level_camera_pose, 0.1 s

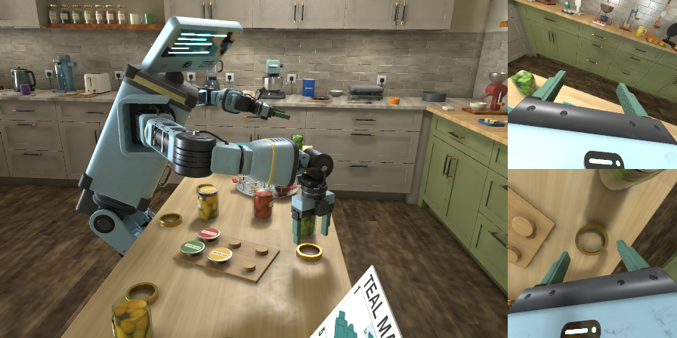R 163 489 879, 0 100 0, 86 0 51, 87. L 150 303 1688, 96 27 13, 13 1 -99, 94. Base. Camera 553, 0 32 95, 100 -1 0
R541622470500600500586500551087 L537576672596527513513501401094 B500500500

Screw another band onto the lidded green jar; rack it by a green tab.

R540628470500600500586500551087
